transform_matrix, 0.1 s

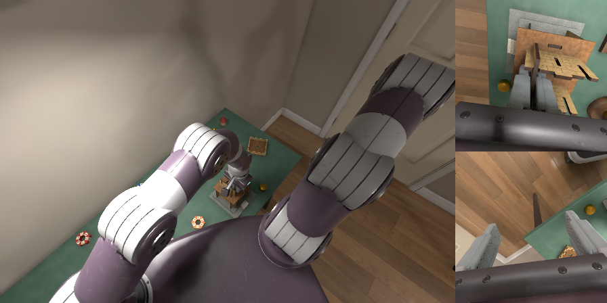R 226 -507 1050, 0 0 -100, 0 100 0, 94. L 321 -179 943, 0 -1 -100, 88 48 -1, 10. Base. Camera 7 -27 1748, 51 -18 -84, -34 -94 0
right matrix: -1.000 0.000 -0.002 0.226 0.000 1.000 0.002 -0.507 0.002 0.002 -1.000 1.050; gripper: 0.094
left matrix: -0.481 0.877 -0.002 0.321 0.877 0.481 -0.008 -0.179 -0.006 -0.005 -1.000 0.943; gripper: 0.010
base: 0.000 0.000 0.000

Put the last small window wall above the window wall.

right matrix: -1.000 0.000 -0.001 0.226 0.000 1.000 0.001 -0.507 0.001 0.001 -1.000 1.050
left matrix: -0.481 0.877 -0.003 0.321 0.877 0.481 -0.007 -0.180 -0.005 -0.006 -1.000 0.957; gripper: 0.028
